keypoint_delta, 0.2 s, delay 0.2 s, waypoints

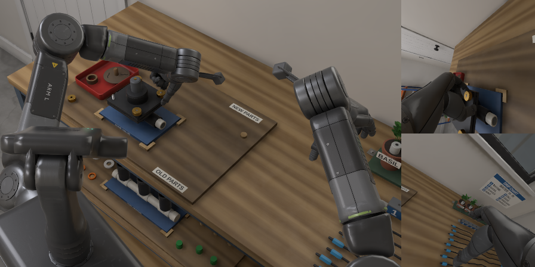R 261 730 676, 0 100 0, 77 0 64, 96, tips 15 -12 123, 21 106 124, 4 106 125, -13 107 122, -28 104 102. L -106 953 1058, -38 93 -3, 8 0 -100, 19, tips 15 -25 124, 14 -76 126, 6 -43 74, -10 -40 66, -21 -39 59. Base. Camera 1061, 0 72 69, 100 0 0

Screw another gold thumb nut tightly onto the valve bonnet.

R503501499500500500500500500 L499499526500501505501501495t500500500i501509499m500500499r500500499l500500499 B500500500
